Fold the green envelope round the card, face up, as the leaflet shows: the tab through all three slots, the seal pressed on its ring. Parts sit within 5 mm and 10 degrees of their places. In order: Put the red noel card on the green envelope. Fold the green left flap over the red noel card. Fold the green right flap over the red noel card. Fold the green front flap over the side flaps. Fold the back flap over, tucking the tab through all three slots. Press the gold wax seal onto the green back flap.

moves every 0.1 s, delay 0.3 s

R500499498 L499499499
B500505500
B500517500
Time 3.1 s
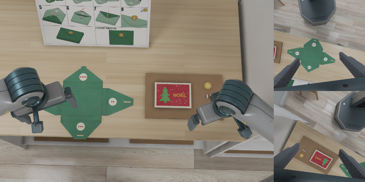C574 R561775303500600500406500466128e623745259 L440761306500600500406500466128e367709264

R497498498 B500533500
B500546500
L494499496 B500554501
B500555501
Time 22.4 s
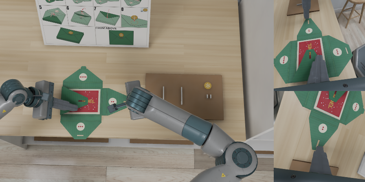C574 R499831334491596528483471594000e576767269 L445831325560580499498500400000e347777263

hold
hold
hold
hold
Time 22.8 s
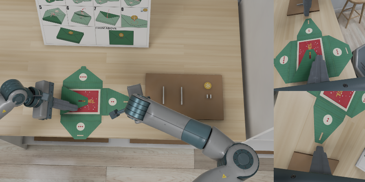C574 R504833334501594534478467592000e576767268 L445831325560580499498500400000e347777263

R499500500
hold
R499500500
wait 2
R498503500
R496506501500499500500
R494506501
R492503501
R493500500
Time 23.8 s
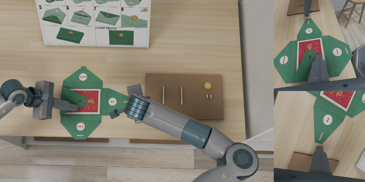C574 R504833335501594534478467592000e576768268 L445831325560580499498500400000e347777263

hold
R496496500
R498493500
R500493500
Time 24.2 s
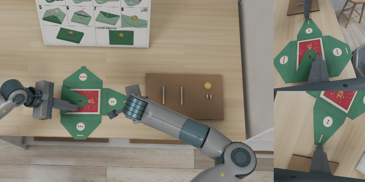C574 R502834335501594534477467592000e575769269 L445831325560580499498500400000e347777263

R503496500501501501500
R504502499501507503500
R504507498500514505500
R500507497496519506500
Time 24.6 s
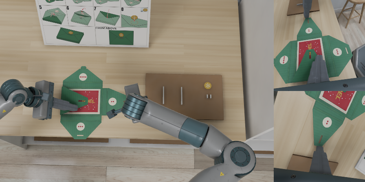C574 R502833335501594534477467592000e575769270 L445831325560580499498500400000e347777263

R496503498492519506500e492502510
R494496498486513504500e486502517
R494489499481505502500
R492478500478500502500
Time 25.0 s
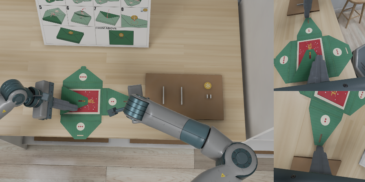C574 R503834335500594533491467594000e576769269 L445831325560580499498500400000e347777263

R487470500478497505500
R481466499485497509500
R475466499492498512500
R469469499498499514500
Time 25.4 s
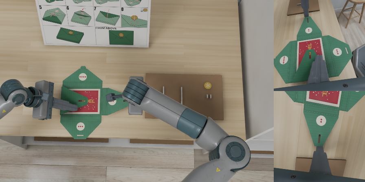C574 R502832334500599513503487599000e570769275 L445831325560580499499500400000e347777263

R467474499500499514500
R476483499
R487491499500500505500
hold
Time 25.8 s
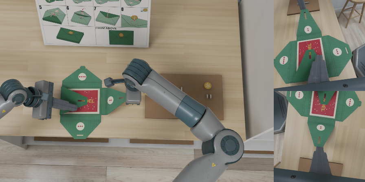C574 R495820334488599500501500600000e566768280 L445831325560580500499500400000e347777263

hold
hold
hold
hold
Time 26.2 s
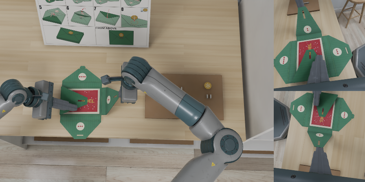C574 R489816334480598500501500600000e566768280 L445831325560580499499500400000e347777263

R480498501501497502500
R462498502501496503500
R453504503501496501500
R459514501500498495500
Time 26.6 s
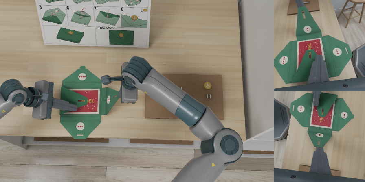C574 R489816334479598500501500600000e566768280 L445831325560580499499500400000e347777263

R472527497500501489500
R486536493500503485500
R509536493500503484500
R527530495500502486500
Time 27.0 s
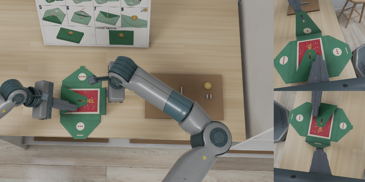C574 R476818335479598500497500600000e557771287 L445831325560580499499500400000e347777263

R524524498
R508522499500500496500
R494518500
R488507500
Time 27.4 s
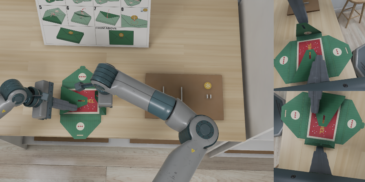C574 R476830333497600500500500600000e551775291 L445831325560580499499500400000e347777263

R491498500
R493495500
R493492500
R491490500
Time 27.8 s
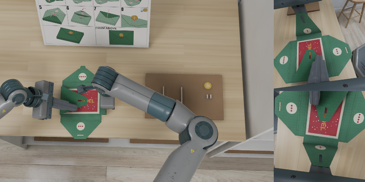C574 R478835333500600500500500600000e550777291 L445831325560580500499500400000e347777263

R489491500
R488493500
R487495499
R487495499
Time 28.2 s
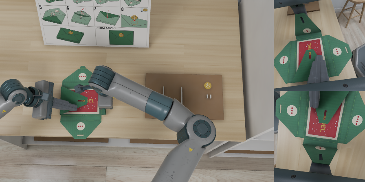C574 R477834333501600500500500600000e549777292 L445831325559580500499500400000e347777263

R493489499500500504500
R499482500499500507510
R496476503494500503508
R484476507488500497514e467483523
